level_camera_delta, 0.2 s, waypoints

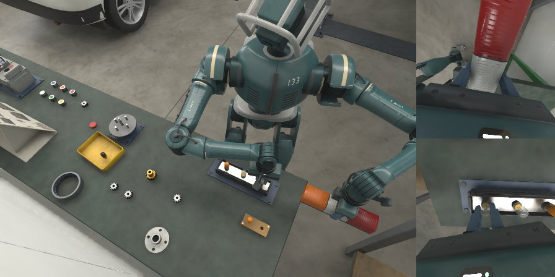R 152 906 383, 1 100 -1, -97 1 24, 19. L 383 850 254, 0 100 2, -49 1 -87, 57. Base. Camera 975, -5 84 54, 100 6 0

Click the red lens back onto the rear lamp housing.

R500508500500500500494 L500500500500500500490 B500500500
